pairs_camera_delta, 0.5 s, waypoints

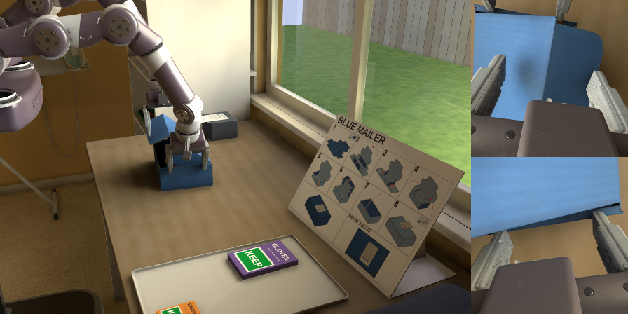R -145 26 1425, -8 70 71, 97 -10 22, 93. L -212 -81 1457, 12 99 7, -97 13 -19, 94. Base. Camera 667, -1 -92 -39

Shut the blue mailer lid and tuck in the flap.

R: position x=-1 y=+8 z=+3 rotation rx=-0.6 ry=-0.3 rz=+0.7 grip=+1 | L: position x=+32 y=+25 z=+20 rotation rx=-0.3 ry=-0.2 rz=-0.5 grip=-1 | base forward=+0 left=+0 turn_left=+0.0
